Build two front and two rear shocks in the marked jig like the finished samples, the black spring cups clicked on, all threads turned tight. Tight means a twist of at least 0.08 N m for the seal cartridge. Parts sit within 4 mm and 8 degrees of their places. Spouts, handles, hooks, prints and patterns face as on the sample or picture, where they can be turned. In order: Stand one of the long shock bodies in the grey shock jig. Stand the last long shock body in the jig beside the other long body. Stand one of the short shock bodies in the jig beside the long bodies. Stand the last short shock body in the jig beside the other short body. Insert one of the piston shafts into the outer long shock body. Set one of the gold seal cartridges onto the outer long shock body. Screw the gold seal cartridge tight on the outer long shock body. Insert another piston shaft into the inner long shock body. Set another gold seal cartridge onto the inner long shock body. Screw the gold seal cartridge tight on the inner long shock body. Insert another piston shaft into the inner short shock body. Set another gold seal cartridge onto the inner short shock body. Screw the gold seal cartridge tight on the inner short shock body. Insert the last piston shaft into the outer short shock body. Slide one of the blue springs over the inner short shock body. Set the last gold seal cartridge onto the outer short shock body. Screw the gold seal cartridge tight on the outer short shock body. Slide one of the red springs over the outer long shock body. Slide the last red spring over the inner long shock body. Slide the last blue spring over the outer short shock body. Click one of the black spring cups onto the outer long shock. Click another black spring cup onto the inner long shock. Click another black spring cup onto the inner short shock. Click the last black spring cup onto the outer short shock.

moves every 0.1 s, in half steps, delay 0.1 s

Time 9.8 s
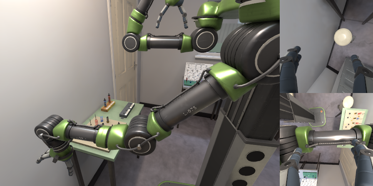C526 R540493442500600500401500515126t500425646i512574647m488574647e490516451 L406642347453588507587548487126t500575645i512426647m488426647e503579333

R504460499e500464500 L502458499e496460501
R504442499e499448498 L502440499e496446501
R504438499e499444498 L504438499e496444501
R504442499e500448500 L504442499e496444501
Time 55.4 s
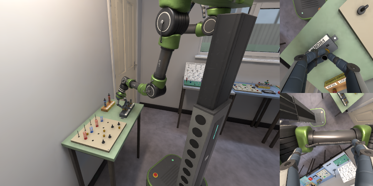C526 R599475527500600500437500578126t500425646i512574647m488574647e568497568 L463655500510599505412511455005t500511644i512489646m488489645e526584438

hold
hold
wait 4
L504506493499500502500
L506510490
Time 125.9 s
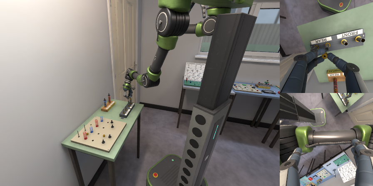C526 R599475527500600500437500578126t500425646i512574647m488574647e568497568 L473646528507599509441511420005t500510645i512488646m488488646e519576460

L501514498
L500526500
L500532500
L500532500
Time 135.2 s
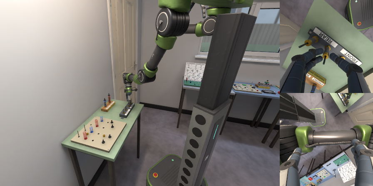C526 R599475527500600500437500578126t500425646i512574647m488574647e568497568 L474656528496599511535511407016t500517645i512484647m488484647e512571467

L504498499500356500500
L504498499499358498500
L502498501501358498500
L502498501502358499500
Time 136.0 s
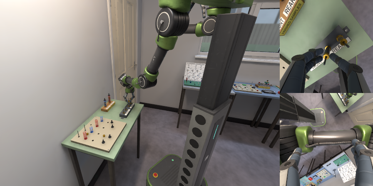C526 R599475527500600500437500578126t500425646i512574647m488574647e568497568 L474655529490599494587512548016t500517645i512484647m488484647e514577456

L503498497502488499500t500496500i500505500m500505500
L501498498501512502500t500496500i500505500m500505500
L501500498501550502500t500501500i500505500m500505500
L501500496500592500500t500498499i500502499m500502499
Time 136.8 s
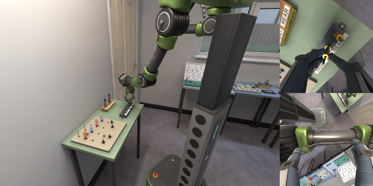C526 R599475527500600500437500578126t500425646i512574647m488574647e568497568 L474656529488599499599512508005t500512645i512490646m488490646e512575459

L500498494500640500500m500507498
L501498496498642501500
L501498496498642501500
L499498496498642501500
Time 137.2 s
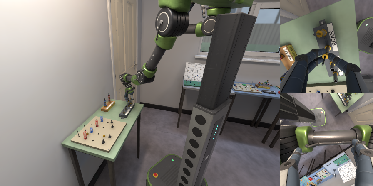C526 R599475527500600500437500578126t500425646i512574647m488574647e568497568 L474656528492599508571512431004t500512644i512490646m488490647e510571466

L497498497498640501500
L497498497498640501500
L497498497500640500500
L498498499500642500500
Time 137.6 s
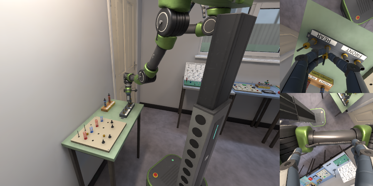C526 R599475527500600500437500578126t500425646i512574647m488574647e568497568 L474656528501599511495511401004t500512645i512490646m488490647e514572466

L498498499500642500500
L498498499499642502500
L498498501499640502500
L500498500501640502500
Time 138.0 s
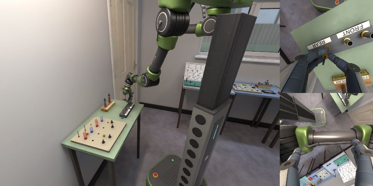C526 R599475527500600500437500578126t500425646i512574647m488574647e568497568 L473656528509599508429512431004t500512644i512490647m488490647e519576460

L501498502501640502500
L501500502501640502500
L501500502501638502500
L501498502502634499500
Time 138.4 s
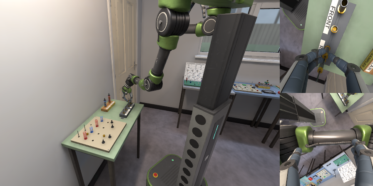C526 R599475527500600500437500578126t500425646i512574647m488574647e568497568 L473656529512599499401512507004t500512645i512490647m488490647e523580452

L500498500502604501500
L498498501502560501500
L499498498
hold
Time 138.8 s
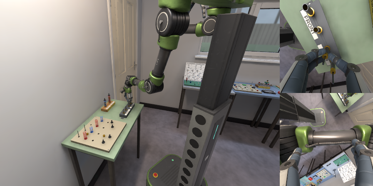C526 R599475527500600500437500578126t500425646i512574647m488574647e568497568 L474656529508599492431512571004t500512645i512490647m488490647e523581447

hold
Lt500494498m500507497
L501498498500498500500t500497499i500503499m500503499
L501498498502490499500t500501500i500499500m500499500
L501498496500454500500t500501500i500498500m500498500
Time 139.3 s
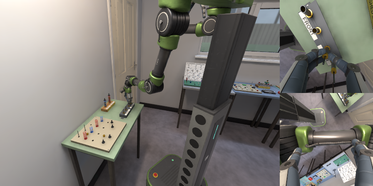C526 R599475527500600500437500578126t500425646i512574647m488574647e568497568 L473656529507599491434511575005t500512645i512490647m488490647e523582447

L500498494500412500500t500502500i500497500m500497500
L498498494500380500500t500503500i500496500m500496500
L499498496501366502500
L499498496501360502500i500496500m500496500
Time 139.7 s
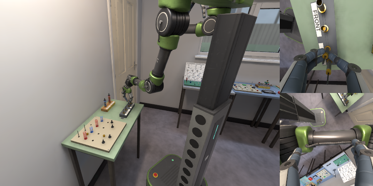C526 R599475527500600500437500578126t500425646i512574647m488574647e568497568 L474656529511599495410512541010t500515645i512487647m488487647e524581449

L499498496501356502500t500501500
L501498496500356500500t500501500
L501498496500356500500
L503498495498358501500
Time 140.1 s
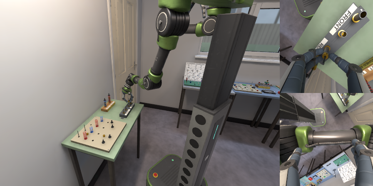C526 R599475527500600500437500578126t500425646i512574647m488574647e568497568 L473656528510599506409512459016t500516645i512484647m488483647e521578457

L503496495498358501500
L505496495498358499500
L505498495499358498500
L505498496499358498500
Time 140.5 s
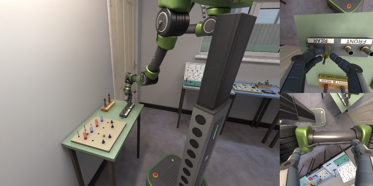C526 R599475527500600500437500578126t500425646i512574647m488574647e568497568 L474656528503599512472512405017t500517645i512483647m488483647e516573465

L504498499499358498500
L504498499499358498500
L504498499499358498500
L504498499499356498500
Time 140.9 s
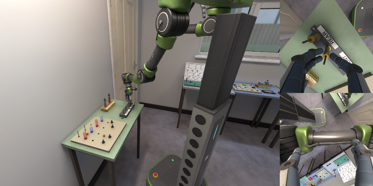C526 R599475527500600500437500578126t500425646i512574647m488574647e568497568 L474656528494599510554512416017t500517645i512483647m488483647e511571467

L504498499499356498500
L502496501499356498500
L502498501499358498500
L501498502502358499500
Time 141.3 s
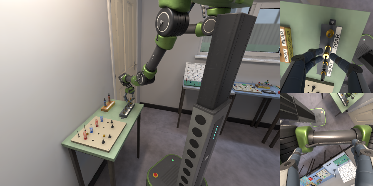C526 R599475527500600500437500578126t500425646i512574647m488574647e568497568 L475656529489599501598512487017t500517645i512483647m488483647e511573462

L500498500502360499500t500498501i500503500m500503500
L502498499502398499500t500496501i500505500m500506500
Lt500496500i500505500
L502500499500488500500t500494500i500505500m500506500
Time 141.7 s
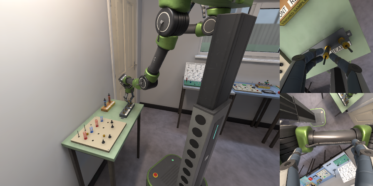C526 R599475527500600500437500578126t500425646i512574647m488574647e568497568 L474655529491599493578511562013t500516646i512485647m488485647e515578454

L502500499500512500500t500494500i500506500m500506500
L501500498500550500500t500499500i500501500m500506500
L502500493501592502500t500500499m500507499
L502500493500624500500t500494497i500504498m500504498
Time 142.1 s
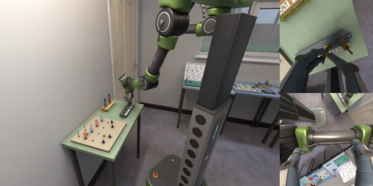C526 R599475527500600500437500578126t500425646i512574647m488574647e568497568 L475655529491599493580511560006t500513647i512488648m488490648e515578454

L502500493500638500500t500489496i500507497m500504497
L502498493499640498500t500487495i500509496
L502498493499640498500t500489496i500510496m500504498
L500498494500640500500t500491496
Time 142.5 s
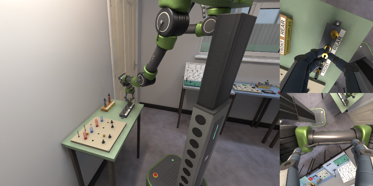C526 R599475527500600500437500578126t500425646i512574647m488574647e568497568 L474656529488599502598512487003t500511645i512488647m488492646e511574461

L498496494498642501500
L498498494498642501500
L499496496498642501500
L499498496498640501500
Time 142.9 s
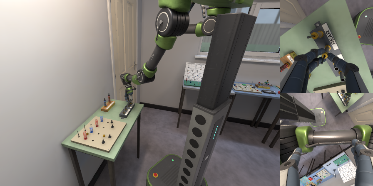C526 R599475527500600500437500578126t500425646i512574647m488574647e568497568 L474656528494599510555512417003t500510645i512488647m488492646e511571466

L497498497498640501500
L496498499498640501500
L498498499501642502500
L498498499501642502500
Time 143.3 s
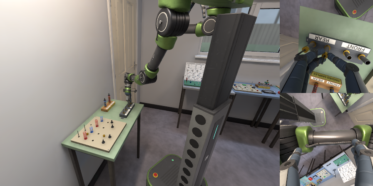C526 R599475527500600500437500578126t500425646i512574647m488574647e568497568 L474656528502599512485512402003t500510645i512488647m488493646e515573465

L499498498501642502500
L500498500499642502500
L501498502501640502500
L499498502501640502500
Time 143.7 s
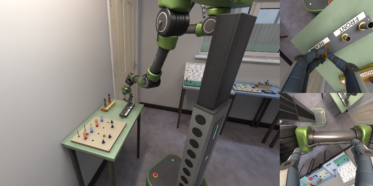C526 R599475527500600500437500578126t500425646i512574647m488574647e568497568 L473656529511599505411512457003t500510645i512488647m488493646e520578457

L501498502501640502500
L501498502501638502500t500492497i500511496
L502498499502634501500
L500498500502602501500
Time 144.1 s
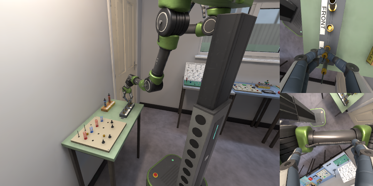C526 R599475527500600500437500578126t500425646i512574647m488574647e568497568 L474656529511599495408512538003t500510645i512488647m488493646e523581450

L500498500502560501500
hold
L499498498
hold
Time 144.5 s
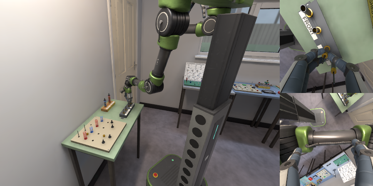C526 R599475527500600500437500578126t500425646i512574647m488574647e568497568 L473656529507599492434511574003t500510645i512488647m488493646e523582447

Lm500503499
L501498498500498500500t500496498i500505498m500501499
L501498498500496500500t500501500i500499500m500499500
L501498496500468500500t500502500i500498500m500498500
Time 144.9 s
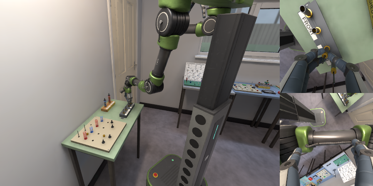C526 R599475527500600500437500578126t500425646i512574647m488574647e568497568 L473656529507599492435511575003t500511645i512488647m488493646e523582447

L500498494500428500500t500503500i500497500m500497500
L500498494500392500500t500503500i500497500m500496500
L498498494501370502500t500505500i500495499m500492500
L499498496501362502500i500497499
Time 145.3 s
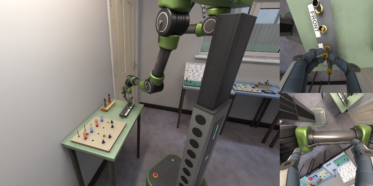C526 R599475527500600500437500578126t500425646i512574647m488574647e568497568 L474656529511599495413512548010t500514646i512485647m488490646e524581448

L499498496501358502500i500499500
L499498496500356500500i500501500m500498500
L501498496498356501500
L503498495498356501500
